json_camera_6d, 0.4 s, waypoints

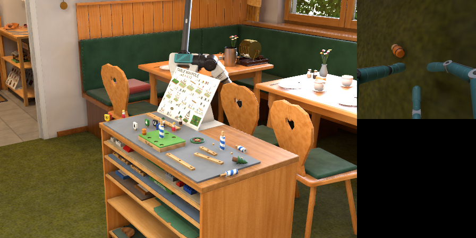R 431 311 4001, -12 46 88, 13 88 -45, 42, tips 0 -28 199, 24 13 199, -23 14 199. Base. Camera 1628, 0 -95 -32
{"arm": {"position": [0.431, 0.311, 4.001], "rotation": [0.984, -0.064, 0.167, 0.133, 0.885, -0.447], "gripper": 0.042, "thumb": [0.000, -0.028, 0.199], "index": [0.024, 0.013, 0.199], "middle": [-0.023, 0.014, 0.199]}, "base": [0.000, 0.000, 0.000]}

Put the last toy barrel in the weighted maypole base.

{"arm": {"position": [0.419, 0.287, 4.061], "rotation": [0.984, -0.060, 0.168, 0.129, 0.891, -0.436], "gripper": 0.042, "thumb": [0.000, -0.028, 0.199], "index": [0.024, 0.014, 0.199], "middle": [-0.023, 0.014, 0.199]}, "base": [0.000, 0.000, 0.000]}
